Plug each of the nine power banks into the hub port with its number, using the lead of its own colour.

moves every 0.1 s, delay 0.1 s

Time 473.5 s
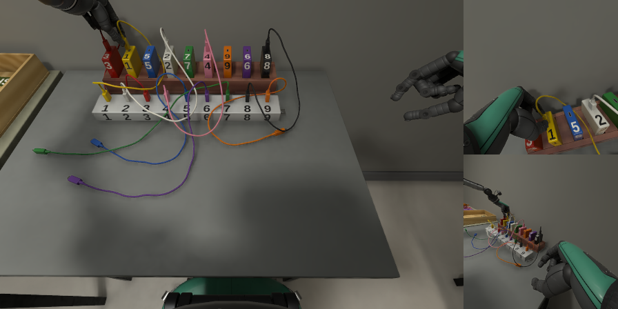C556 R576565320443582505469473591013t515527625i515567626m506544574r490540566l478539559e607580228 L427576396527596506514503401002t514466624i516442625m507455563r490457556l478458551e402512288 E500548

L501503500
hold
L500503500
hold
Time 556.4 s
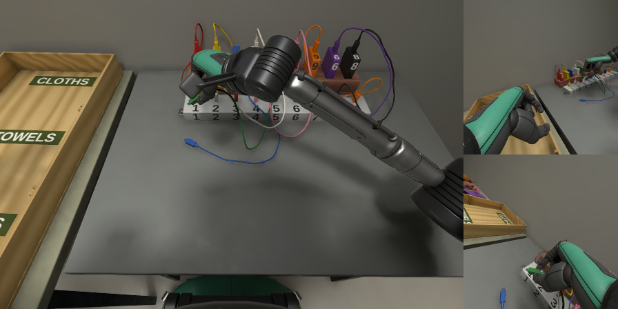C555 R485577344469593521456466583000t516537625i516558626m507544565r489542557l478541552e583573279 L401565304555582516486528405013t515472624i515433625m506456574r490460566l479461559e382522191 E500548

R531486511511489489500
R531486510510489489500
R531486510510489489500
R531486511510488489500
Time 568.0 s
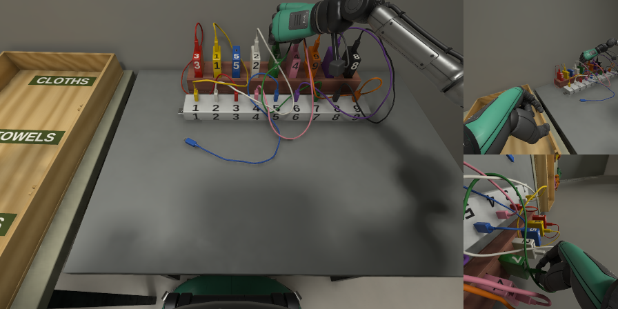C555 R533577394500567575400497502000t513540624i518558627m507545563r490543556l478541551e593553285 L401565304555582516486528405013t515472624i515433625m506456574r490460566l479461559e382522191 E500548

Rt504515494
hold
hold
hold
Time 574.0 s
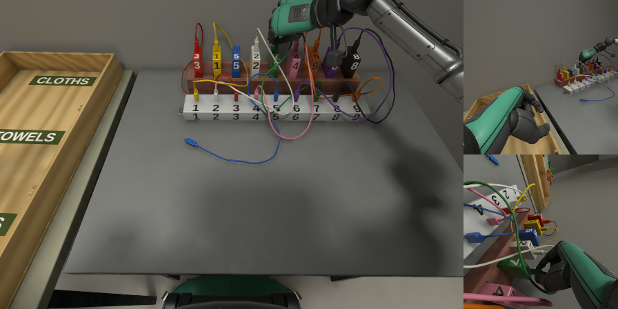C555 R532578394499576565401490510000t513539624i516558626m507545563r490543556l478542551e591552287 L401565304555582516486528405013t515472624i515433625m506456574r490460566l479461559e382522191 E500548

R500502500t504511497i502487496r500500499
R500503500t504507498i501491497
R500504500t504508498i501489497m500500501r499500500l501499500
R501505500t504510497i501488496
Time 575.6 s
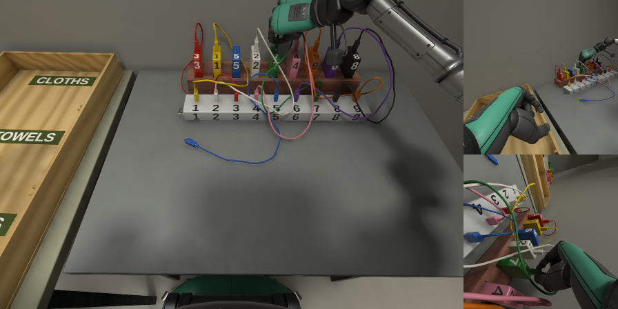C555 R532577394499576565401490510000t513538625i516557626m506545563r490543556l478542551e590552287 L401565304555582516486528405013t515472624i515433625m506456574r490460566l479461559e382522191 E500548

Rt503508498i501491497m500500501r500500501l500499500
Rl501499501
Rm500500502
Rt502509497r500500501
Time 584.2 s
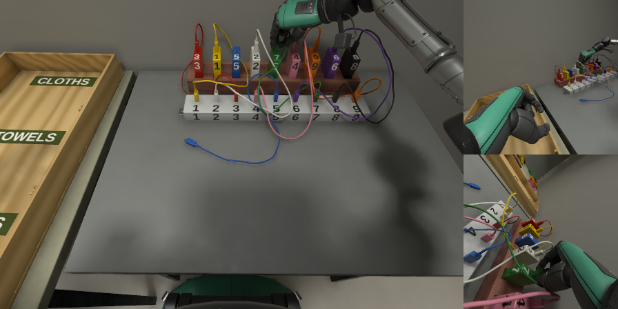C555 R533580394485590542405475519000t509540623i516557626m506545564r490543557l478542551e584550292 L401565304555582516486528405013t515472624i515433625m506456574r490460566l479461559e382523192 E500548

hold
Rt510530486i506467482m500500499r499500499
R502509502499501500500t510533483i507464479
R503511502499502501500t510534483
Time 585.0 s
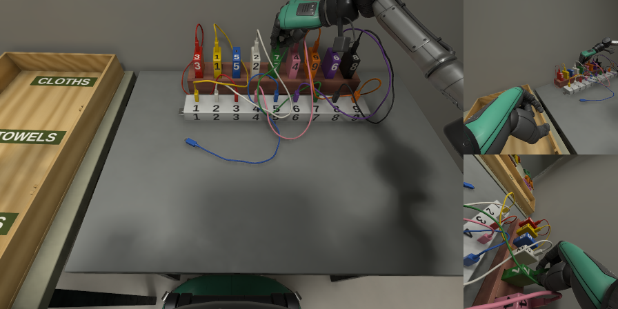C555 R533580394483589543407471522000t507541623i517556626m506545563r489543556l478542551e585552292 L401565304555582516486528405013t515472624i515433625m506456574r490460566l479461559e382523192 E500548

R505516503
R504516503
hold
hold
R503516502
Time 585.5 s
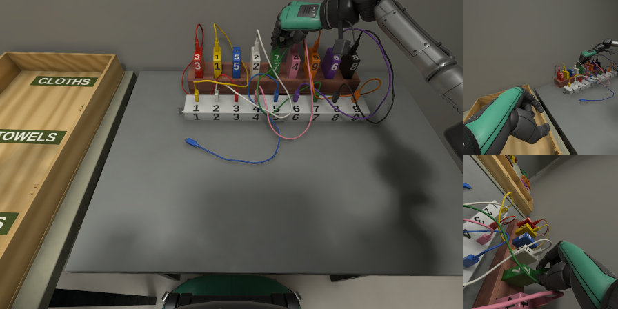C555 R534581394481588543408469523000t507542622i516557626m506545563r489543556l478542551e585553291 L401565304555582516486528405013t515472624i515433625m506456574r490460566l479461559e382523192 E500548

hold
R503518502
R504519502
hold
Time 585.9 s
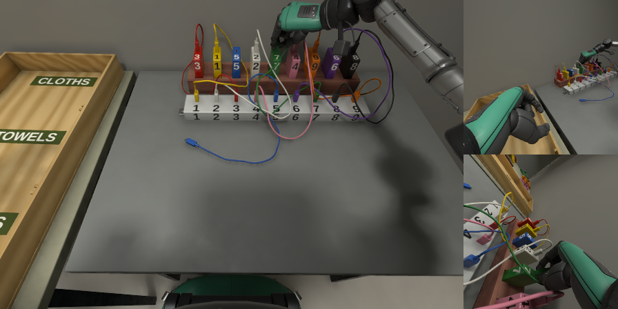C555 R533581394481588544408469523000t506543622i516557626m506545563r489543556l478542551e586553291 L401565304555582516486528405013t515472624i515433625m506456574r490460566l479461559e382523192 E500548

hold
hold
hold
R502514503498499497500t513528486i507463480
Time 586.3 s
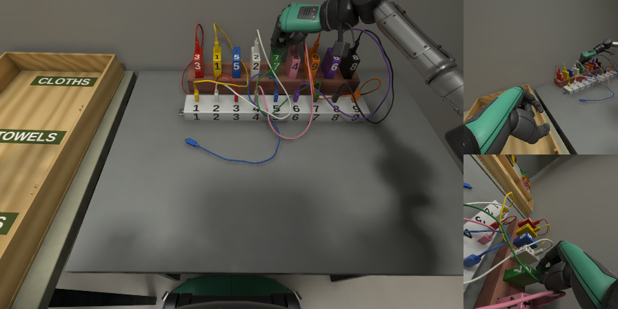C555 R534581394481588544408468523000t505544622i516558626m506545563r489543556l478542551e586554290 L401565304555582516486528405013t515472624i515433625m506456574r490460566l479461559e382523192 E500548

R501510504498498495500t513526487i507465481
R500507504498497495500t512525488i506466482
R500504503498496495500i506466483
Rt512525488i506467483
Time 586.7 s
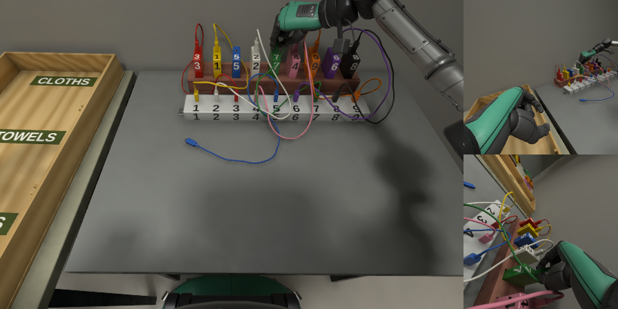C555 R533581394483589542406473521000t506544622i516558626m506545563r489543556l478542551e584551292 L401565304555582516486528405013t515472624i515433625m506456574r490460566l479461559e382523192 E500548

Rt512525489
Rt512524489i506468484
hold
hold
R501502502500498497500t511522491i505470486
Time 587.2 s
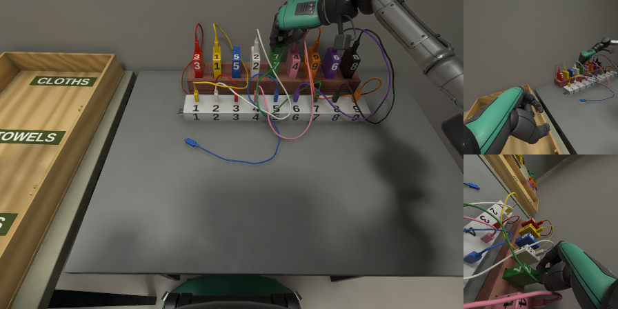C555 R533581394484590541405475519000t506543622i516558626m506545563r489543556l478542551e584551292 L401565304555582516486528405013t515472624i515433625m506456574r490460566l479461559e382523192 E500548

R500499502500497496500t511519492i505473488
R500496502500496495500t510517494i504475490
R499493501500496495500t509516494i503477490
R499491500500496495500t509516494i503478491
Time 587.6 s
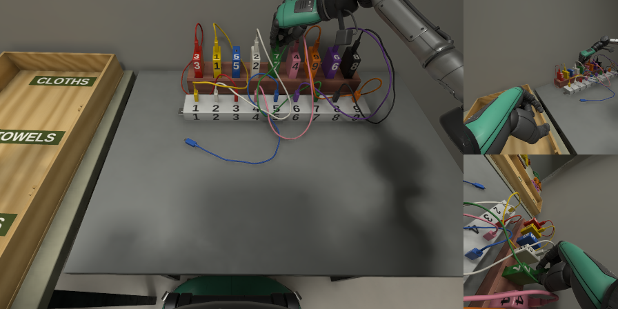C555 R533579394488591541403481515000t507541623i517557626m506545563r489543556l478542551e582548293 L401565304555582516486528405013t515472624i515433625m506456574r490460566l479461559e382522191 E500548

R499492500500496495500t509511497i501485494
R499494500t508506499i498491497
hold
Rt508507499m500500501r500500501
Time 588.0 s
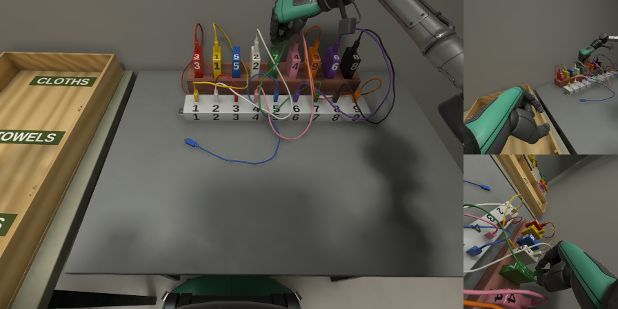C555 R533577394491591540402485511000t509539624i517557627m506545563r489543556l478542551e580545295 L401565304555582516486528405013t515472624i515433625m506456574r490460566l479461559e382522191 E500548

Rl500500501
hold
hold
hold
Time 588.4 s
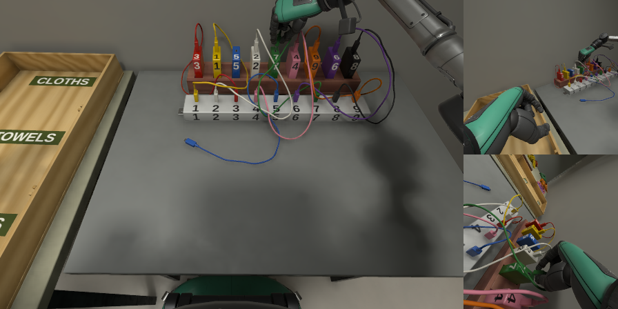C555 R533577394491591540402485511000t511537625i517557627m506545564r490543557l478542552e580545295 L401565304555582516486528405013t515472624i515433625m506456574r490460566l479461559e382522191 E500548

R500492500
R500482499i501490497m500500501r500499501
R499469496499501501500l501499501e506486501
R497462490498503502500
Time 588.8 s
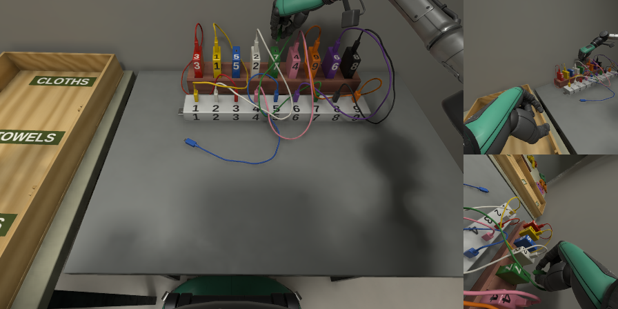C555 R532570393490591540402485512000t511537625i517557627m506545564r490542558l478541552e581543295 L401565304555582516486528405013t515472624i515433625m506456574r490460566l479461559e382522191 E500548

R494466479496506504500
R491478468495509506500
R489490460493511508500i501489496
R488496457493511509500t505511497i501488496r500501499l500501499
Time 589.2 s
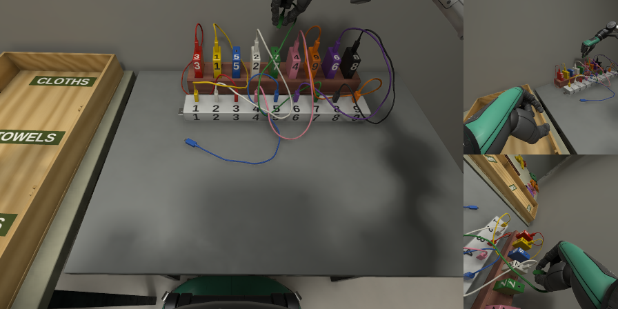C555 R529560381488593535405478524000t511537625i517557627m506545565r490542558l478541553e592543289 L401565304555582516486528405013t515472624i515433625m506456574r490460566l479461559e382523191 E500548

R487499456492511510500t505513496i502487495m500500499e532508476
R486500456492512510500t505515495i502486495r500501498l500501498
R483502458492513510500t505516495i502484494
R480505460492513510500t505517494i502483493m500500499
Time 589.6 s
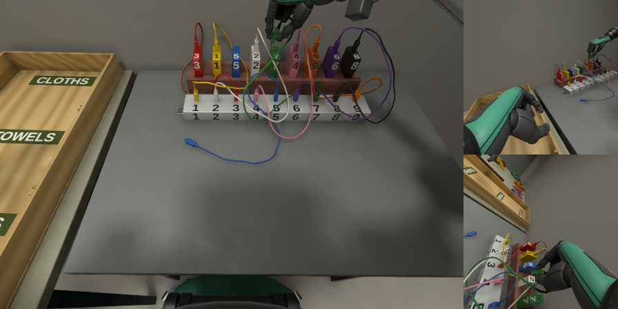C555 R523559365481594530414470540000t511538625i517557626m506545564r490543557l478542551e602545281 L401565304555582516486528405013t515472624i515433625m506456574r490460566l479461559e382522191 E500548

R477507463491514511500
R474509466491514511500
R472511470491514511500t507516495
R469513473490514511500
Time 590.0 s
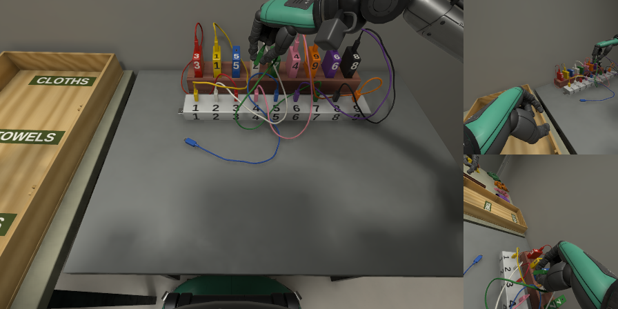C555 R513563351472593524429463560000t509539624i518556626m506545563r490543556l478542551e608548274 L401565304555582516486528405013t515472624i515433625m506456574r490460566l479461559e382522191 E500548

R468515476490514511500
R467516477491515510500
R467516478492515510500
R466515478492515511500
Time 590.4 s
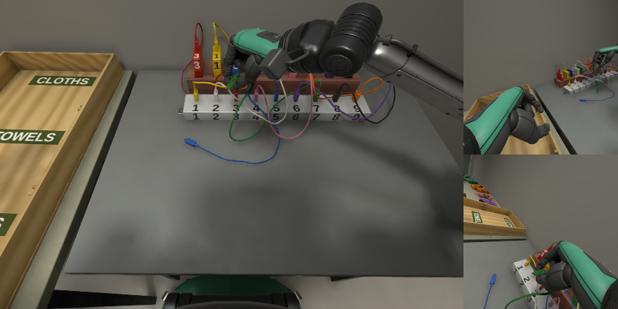C555 R497570340461590518451463579000t509538624i518556626m506545563r490543556l478542551e603558275 L401565304555582516486528405013t515472624i515433625m506456574r490460566l479461559e382522191 E500548

R467515478491515511500
R468514478492514510500t508512497i500488496
R474512482494512509500t508508498i499492497e477523500
R481508487495509506500i500492497m500500501r500500501l501499501e482516499
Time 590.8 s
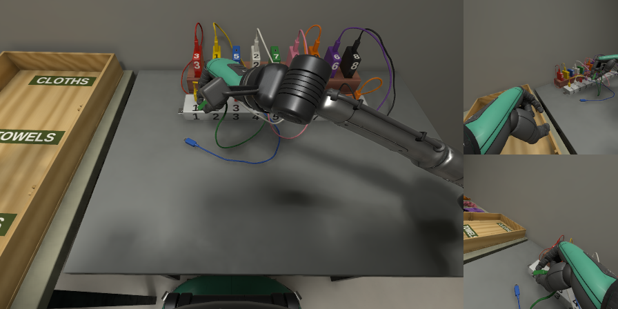C555 R484576331451585517473466590000t510538625i516557626m506545563r490543556l478542551e593570275 L401565304555582516486528405013t515472624i515433625m506456574r490460566l479461559e382522191 E500548

R490504493497505503500e490509499
Rt505510497
R500501500
Rt503510497m500500501r500500501l500500501
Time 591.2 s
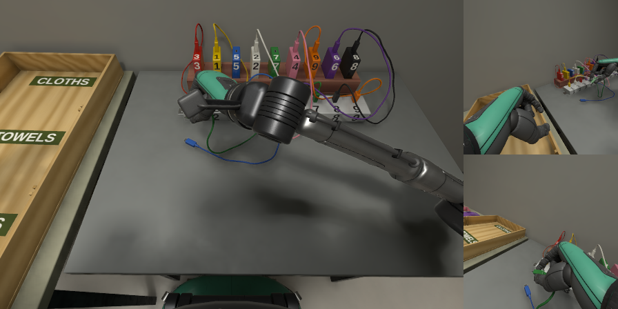C555 R481577330449584517478468592000t513537625i516558626m506545564r490543557l478541552e590572275 L401565304555582516486528405013t515472624i515433625m506456574r490460566l479461559e382522191 E500548

hold
hold
R493502498499502502500
R484505496498504503500t502509497i502490497
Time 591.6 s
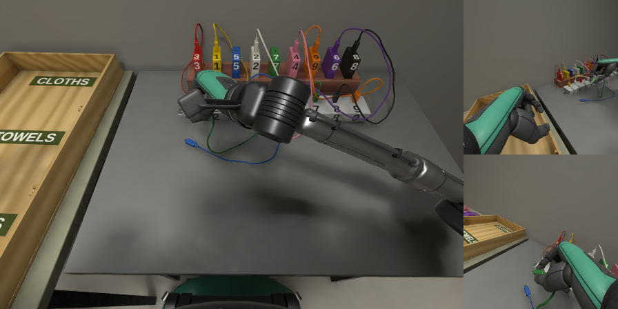C555 R481577330449584517478468592000t512537625i516558626m506545565r490543558l478541553e590572275 L401565304555582516486528405013t515472624i515433625m506456574r490460566l479461559e382523191 E500548

R472508493496507506500
R464510491494510507500
R459512490493512508500e455521500
R458513490493512509500e454519497
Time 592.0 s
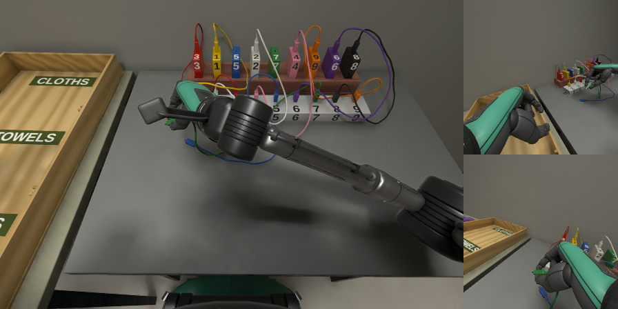C555 R467581327443580518494474596000t511537624i517557626m506545565r490543558l478541553e574581276 L401565304555582516486528405013t515472624i515433625m506456574r490460566l479461559e382522191 E500548

R459514490494512509500e456518493
R463516491494511508500t503509498i501489497e459515490
R472519492496508506500
R483522495497505504500i501490497
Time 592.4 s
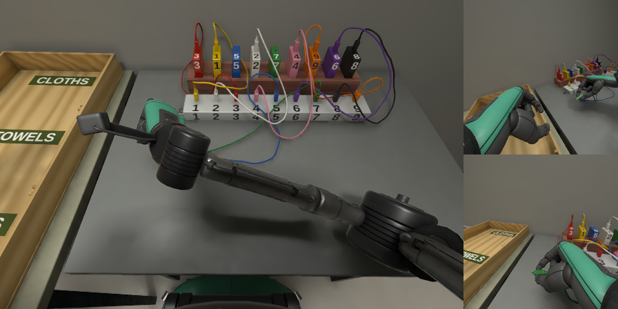C555 R452587324437575520510482598000t511537624i517557626m506545565r490543558l478541553e561586273 L401565304555582516486528405013t515472624i515433625m506456574r490460566l479461559e382522191 E500548

R492524497499503502500i501491497
R496524499
R499524499
R501524500e505503495
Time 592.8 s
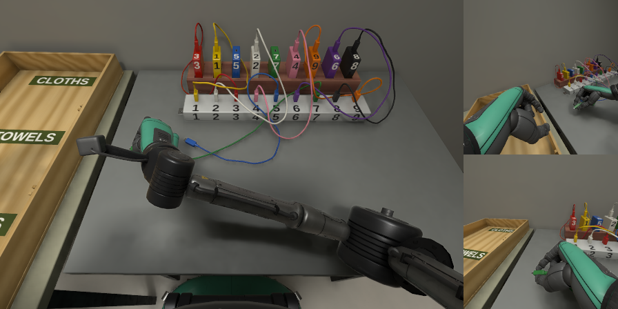C555 R449597323436574521514484598000t510537625i517556626m506545565r490543558l478541553e556589269 L401565304555582516486528405013t515472624i515433625m506456574r490460566l479461559e382522191 E500548

R501523500e505502496
R501521500e504502496
R502516500
R503510500t505509498
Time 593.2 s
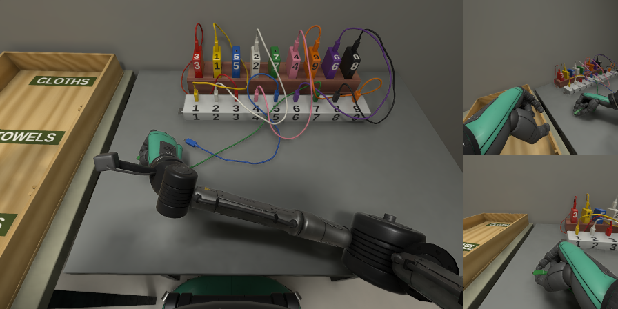C555 R449606323436574521514484598000t510537625i516557626m506545565r490543558l478541553e558591267 L401565304555582516486528405013t515472624i515433625m506456574r490460566l479461559e382522191 E500548

hold
hold
R501500500499500500500
hold
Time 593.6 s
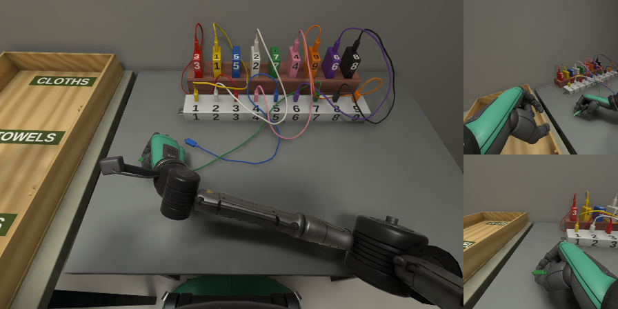C555 R450608323436574521514484598000t511537625i516557626m506545565r490543558l478541553e559591266 L401565304555582516486528405013t515472624i515433625m506456574r490460566l479461559e382522191 E500548

R500500500
hold
Rt503507498i500493498
Rt501502499i500497499
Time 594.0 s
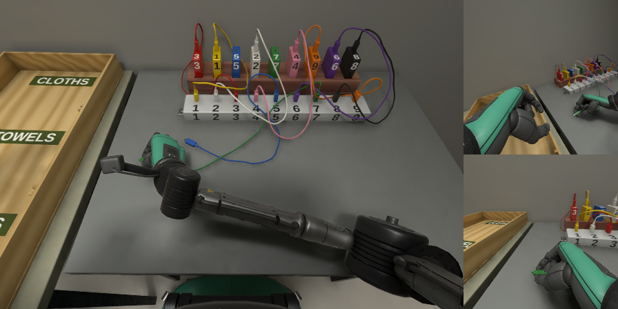C555 R450608323436574521514484598000t511537625i516557626m506545565r490543558l478541553e559591266 L401565304555582516486528405013t515472624i515433625m506456574r490460566l479461559e382522191 E500548

Rt500499500i500501500
Rt500499500
Rt500498500i500502500
Rt500497500i500502500
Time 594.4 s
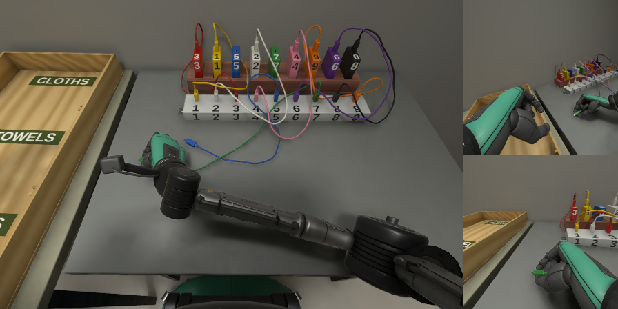C555 R450608323436574521514484598001t511536625i516559627m506545565r490543558l478541553e559591266 L401565304555582516486528405013t515472624i515433625m506456574r490460566l479461559e382522191 E500548

Rt501495500i500505499m500500501r500499501l500500501
Rt503491500i499509499m500500502r500500503
Rt503489500i499512499m500497505r500498506l501498503
Ri499509500m500498505l501498503
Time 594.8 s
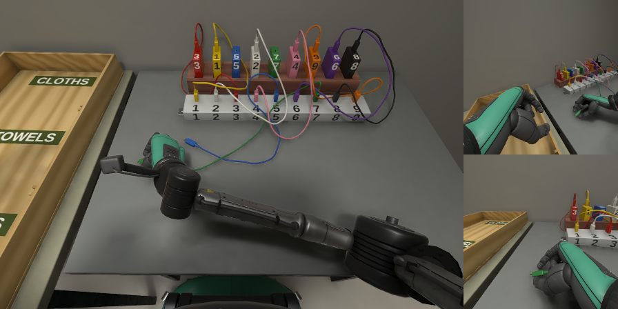C555 R450608323436574521514485598011t513528625i516565626m506545566r490542560l478541554e559591266 L401565304555582516486528405013t515472624i515433625m506456574r490460566l479461559e382522191 E500548

Rt501496500m500500503l501499503
Rt501499500i500501500m500501504r500500502
Rm500500502r500500502l500500502
Rm500500502
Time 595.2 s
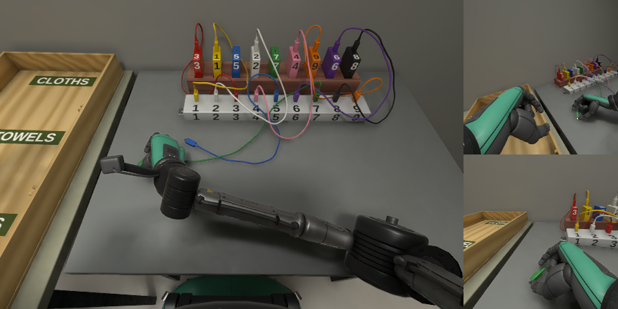C555 R450608323436574521514485598020t514522625i515572626m507543572r490540565l479539557e559591266 L401565304555582516486528405013t515472624i515433625m506456574r490460566l479461559e382522191 E500548

Rm500500502l500500502
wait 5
R500499500
R500494500
R500486500
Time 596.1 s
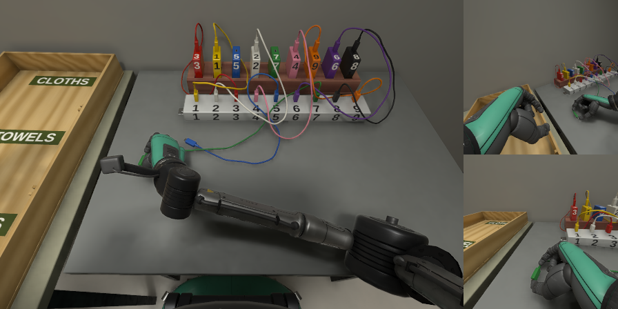C555 R450608323436574521514485598020t514522625i515572626m507543574r490540566l479539559e559591266 L401565304555582516486528405013t515472624i515433625m506456574r490460566l479461559e382522191 E500548

R500479500
R500475500
R500477500e497495508
R500482500e498495508
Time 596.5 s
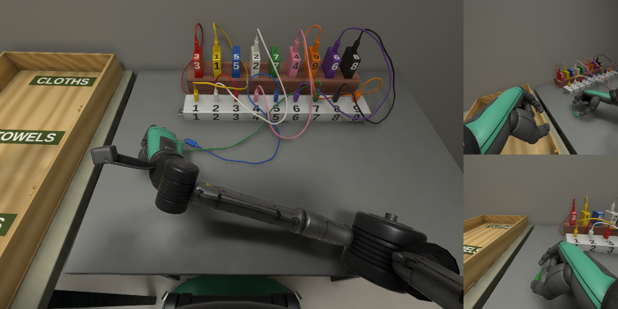C555 R450599323436574521514484598020t514522625i515572626m507543574r490540566l479539559e558590268 L401565304555582516486528405013t515472624i515433625m506456574r490460566l479461559e382522191 E500548

R500489500
hold
hold
hold
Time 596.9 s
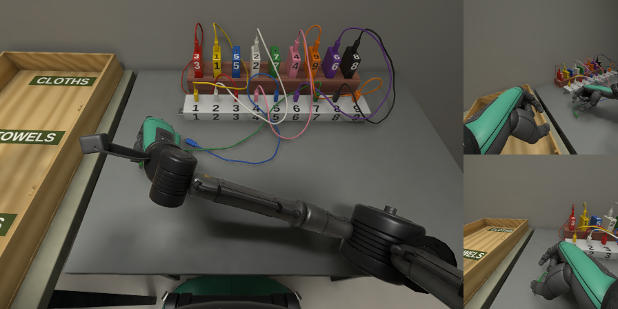C555 R450595323436574521514485598020t514522625i515572626m507543574r490540566l479539559e557589270 L401565304555582516486528405013t515472624i515433625m506456574r490460566l479461559e382522191 E500548

R500501501500495500500t501506500i500495500
R500502502499490499500
R501502503498485499500t500506500i499495500
R501502503498482499500t500502500i500497500
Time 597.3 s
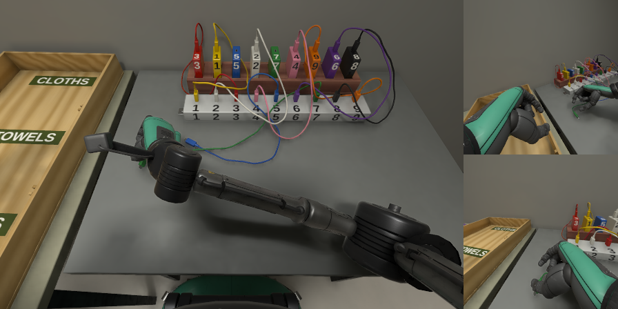C555 R450595323435575516507485599014t515527625i515568626m507543574r490540566l479539559e559588271 L401565304555582516486528405013t515472624i515433625m506456574r490460566l479461559e382522191 E500548

R500503503498480499500t500505499i500495499m500500499r500500499
R500503504498480499500t500502500i500497500m499500500r500499500
R500502504498480499500t500504499i500496499r500499500e515478520
R500502504498481499500t500508498i501491498m500500498r500500498l500500498e512476521
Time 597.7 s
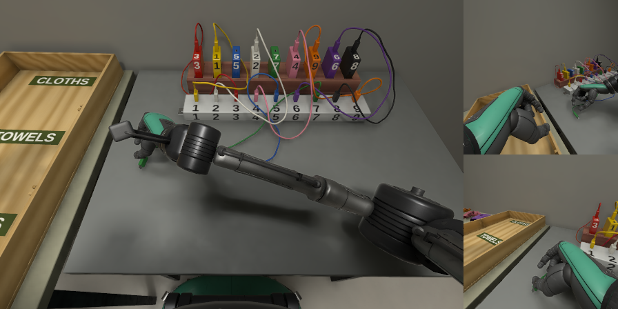C555 R449597323435576496480488597007t515531624i515564625m506543574r490540566l479539559e566583276 L401565304555582516486528405013t515472624i515433625m506456574r490460566l479461559e382522191 E500548

R500502503497481499500t500499500i500499500m500501500r500501500l501500500
R500503503497480499500i500502501l500500501
R500503503498480499500
R499502504498481499500m500500501r500500501
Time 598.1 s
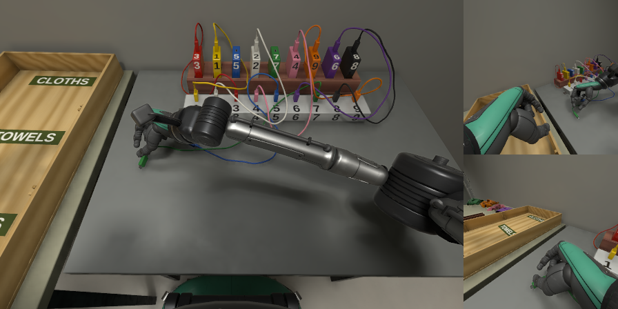C555 R449598324441577474451492587006t515532624i516562625m506544574r490541566l479539559e570570286 L401565304555582516486528405013t515472624i515433625m506456574r490460566l479461559e382522191 E500548

R499502504498481499500
R499502503498481499500
R498502502498480499500
R498502503498480499500
